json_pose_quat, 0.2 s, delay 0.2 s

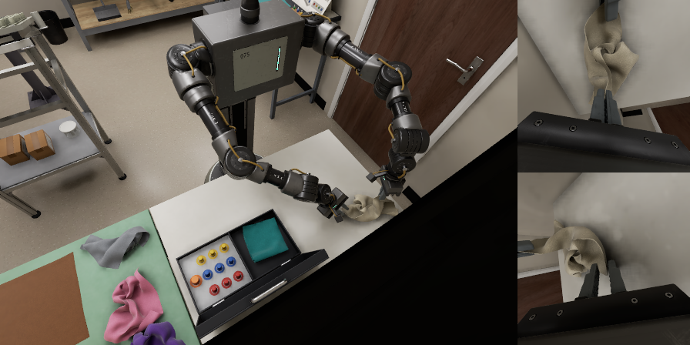R 654 114 866, 29 61 -73, 18 -79 -59, 18. L 695 244 942, 16 0 -99, -84 53 -13, 2. Base. Camera 865 -448 1835, -46 30 -84, 49 87 5
{"right": {"position": [0.654, 0.114, 0.866], "rotation": [0.324, -0.930, -0.037, -0.169], "gripper": 0.018}, "left": {"position": [0.695, 0.244, 0.942], "rotation": [0.072, -0.482, 0.872, -0.037], "gripper": 0.002}, "base": [0.000, 0.000, 0.000]}

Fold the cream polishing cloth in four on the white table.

{"right": {"position": [0.655, 0.114, 0.867], "gripper": 0.000}, "left": {"gripper": 0.000}, "base": [0.000, 0.000, 0.001]}
